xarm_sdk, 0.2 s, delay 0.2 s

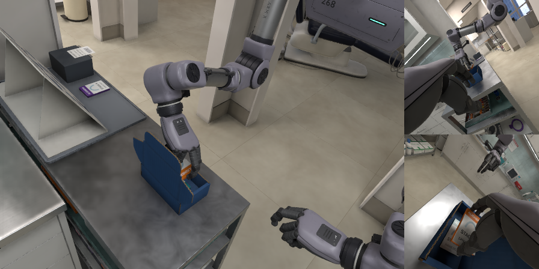R 455 -143 95, 13 -1 -99, 5 100 -1, 85, tips 15 -3 125, 25 97 125, 5 98 126, -12 42 58, -28 40 52. L 411 167 98, 2 -50 -87, -3 87 -50, 44, tips 15 -17 125, 23 -76 125, 5 -76 125, -11 -40 66, -27 -38 59. Base. Camera 858 199 697, -60 -43 -68, -68 72 15
right.set_servo_cartesian([455.4, -143.3, 95.0, -179.7, 7.7, 177.3])
right.set_gripper_position(753)
right.move_thumb(15.1, -2.7, 124.6)
right.move_index(25.1, 97.2, 125.3)
right.move_middle(5.0, 97.5, 125.6)
right.move_ring(-11.7, 42.1, 57.6)
right.move_little(-27.6, 39.6, 51.6)
left.set_servo_cartesian([410.9, 167.1, 97.8, -150.2, 0.1, -178.0])
left.set_gripper_position(387)
left.move_thumb(14.9, -17.4, 124.7)
left.move_index(23.1, -76.1, 125.2)
left.move_middle(5.0, -76.0, 125.4)
left.move_ring(-11.3, -39.6, 66.3)
left.move_little(-27.1, -37.7, 59.2)
base.move(0.0, 0.0, 0.0)

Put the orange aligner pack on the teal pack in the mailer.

right.set_servo_cartesian([457.6, -145.9, 82.2, -179.8, 7.9, 177.1])
right.set_gripper_position(621)
right.move_thumb(16.3, 6.5, 125.9)
right.move_index(25.2, 91.8, 126.2)
right.move_middle(5.0, 93.7, 124.9)
right.move_ring(-11.4, 41.3, 58.1)
right.move_little(-27.4, 39.7, 51.5)
left.set_servo_cartesian([410.5, 166.5, 97.6, -150.2, 0.1, -178.0])
left.set_gripper_position(384)
left.move_thumb(14.8, -17.4, 124.7)
left.move_index(23.4, -76.1, 125.2)
left.move_ring(-11.1, -39.6, 66.2)
left.move_little(-27.3, -37.6, 58.6)
base.move(0.0, -0.1, 0.0)
